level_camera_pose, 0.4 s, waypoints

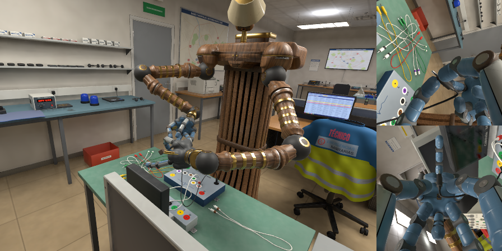R -40 361 898, -32 26 -91, 91 34 -23, 37, tips 0 -29 179, 29 0 179, 0 28 179, -29 0 179. L -75 386 832, -55 22 80, -48 -87 -9, 5, tips 0 12 162, 115 0 177, 0 -13 163, -115 0 178. Base. Camera 661, 2 30 95, 100 -5 0
R490590475468526409591534477037t500500500i500500500m500500500r500500500 L481596458445522580452413491005t500500500i500500500m500500500r500500500 B500500500

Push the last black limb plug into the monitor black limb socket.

R490592465472523407592533480038 L481596458444522580452413491000t500492493m501509494
